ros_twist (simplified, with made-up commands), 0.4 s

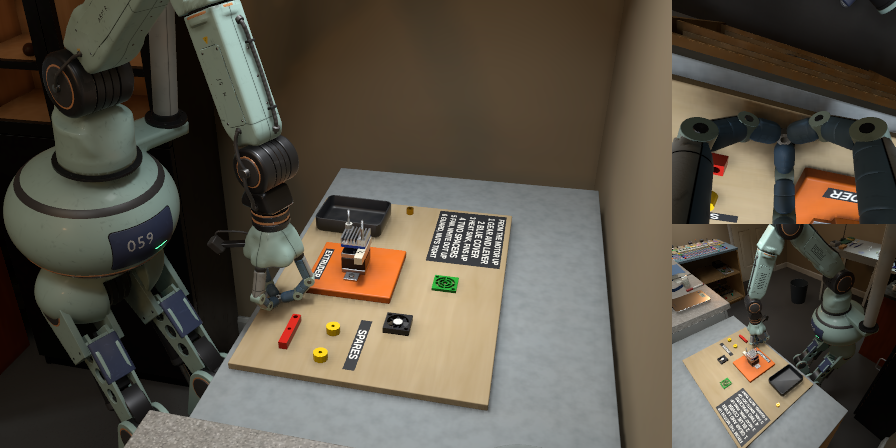R 402 -2 12, 0 0 -100, -17 98 0, 8, tips 0 -12 133, 10 6 132, -10 7 132. Base. Camera 1110 -698 717, -56 67 -49, 78 63 -3

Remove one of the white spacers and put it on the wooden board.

twist: {linear: {x: 0.000, y: 0.000, z: 0.017}, angular: {x: 0.00, y: 0.00, z: 0.00}}
gripper: {position: 0.022}
thumb: {thumb_x: 0.000, thumb_y: -0.020, thumb_z: 0.002}
index: {index_x: 0.014, index_y: 0.009, index_z: 0.003}
middle: {middle_x: -0.014, middle_y: 0.009, middle_z: 0.003}
cmd_vel: {linear: {x: 0.000, y: 0.000}, angular: {z: 0.000}}
